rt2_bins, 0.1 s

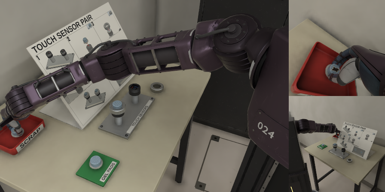R 501 -587 27, 1 -7 -100, 25 -96 8, 21, tips 14 20 104, 20 54 106, 5 55 105, -9 36 47, -18 35 43. Base. Camera 497 113 630, -44 -63 -63, -82 57 0

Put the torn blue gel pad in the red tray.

0 128 128 128 128 128 126 231 127 119 129 129 133 130 128 131 128 128 128 128 128 128 128 128 128 128
